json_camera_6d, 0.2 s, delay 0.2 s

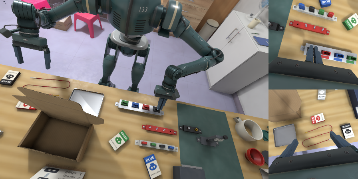R -460 -120 566, -21 86 46, -98 -20 -8, 110. L 142 98 681, -21 86 47, -98 -20 -8, 4. Base. Camera 676, 18 -51 -84
{"right": {"position": [-0.460, -0.120, 0.566], "rotation": [-0.020, 0.470, -0.882, -0.977, -0.197, -0.083], "gripper": 0.110}, "left": {"position": [0.142, 0.098, 0.681], "rotation": [-0.024, 0.475, -0.880, -0.977, -0.199, -0.081], "gripper": 0.004}, "base": [0.000, 0.000, 0.000]}

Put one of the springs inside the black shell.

{"right": {"position": [-0.460, -0.120, 0.566], "rotation": [-0.020, 0.470, -0.883, -0.977, -0.197, -0.083], "gripper": 0.110}, "left": {"position": [0.140, 0.099, 0.684], "rotation": [-0.022, 0.474, -0.880, -0.976, -0.201, -0.084], "gripper": 0.000}, "base": [0.000, 0.000, 0.000]}
